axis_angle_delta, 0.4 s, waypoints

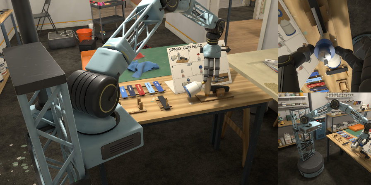R 873 299 976, -1 1 -100, -62 -79 0, 48, tips 0 -37 176, 30 95 176, 0 35 178, -30 95 176. Base. Camera -149 -696 1628, 42 76 -49, 87 -50 -4

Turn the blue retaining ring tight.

position: 0.0 -0.1 0.0; rotation: 0.01 0.00 1.00 43.3; gripper: 5.7; thumb: 0.0 -0.5 0.0; index: 0.0 0.2 -0.1; middle: 0.0 0.4 0.0; ring: 0.0 0.2 -0.1
base: 0.0 0.0 0.1
